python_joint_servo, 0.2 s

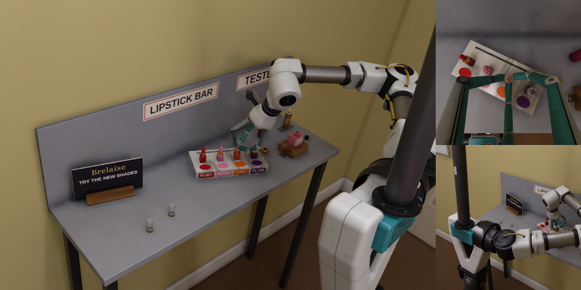R joints 112 59 -100 117 -104 77 0, 570 -212 91, 45 -1 -89, -46 -86 -22, 13, tips 0 -13 198, 14 8 199, -8 5 198. Torso joints 278. Base. Camera -152 680 858, 56 -61 -56, -68 -73 11
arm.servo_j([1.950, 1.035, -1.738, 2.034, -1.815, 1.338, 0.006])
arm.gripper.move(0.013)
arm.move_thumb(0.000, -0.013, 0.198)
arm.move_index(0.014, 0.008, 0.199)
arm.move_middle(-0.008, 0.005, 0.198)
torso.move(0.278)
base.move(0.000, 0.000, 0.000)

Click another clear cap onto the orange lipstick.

arm.servo_j([1.929, 1.035, -1.746, 2.038, -1.838, 1.321, 0.016])
arm.gripper.move(0.000)
arm.move_thumb(0.001, 0.004, 0.193)
arm.move_index(-0.009, -0.008, 0.188)
arm.move_middle(0.010, -0.005, 0.190)
